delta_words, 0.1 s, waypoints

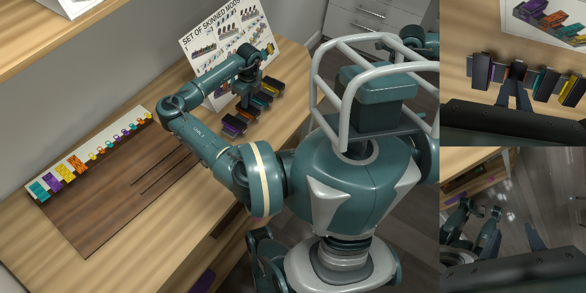R 482 872 834, 0 100 0, 76 0 65, 50. L 63 992 930, 0 100 0, 62 0 78, 14. Base. Camera 1876, -2 80 60, 100 3 0

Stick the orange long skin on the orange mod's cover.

R down 1 L left 123 up 22 near 56 tipaway 0 open 21 B500500500
